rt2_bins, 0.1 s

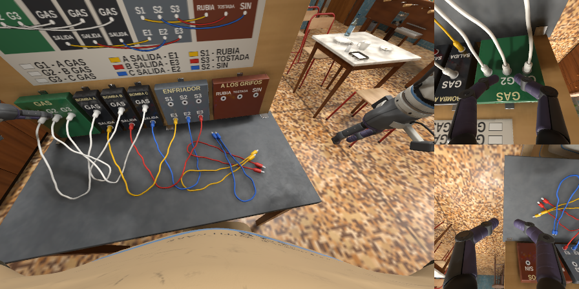R 342 -363 241, 20 4 -98, -17 98 0, 27, tips 0 -22 146, 0 21 146. L 475 627 206, 65 6 -76, -9 100 0, 27, tips 0 22 146, 0 -22 146. Base. Head 0 54. Camera 92 1 567, 58 0 -81, 0 -100 0

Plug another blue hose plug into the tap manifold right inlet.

0 128 128 128 128 128 128 201 128 128 128 128 128 128 124 121 129 128 132 126 200 128 128 128 128 128 128 128 128 128 128 128
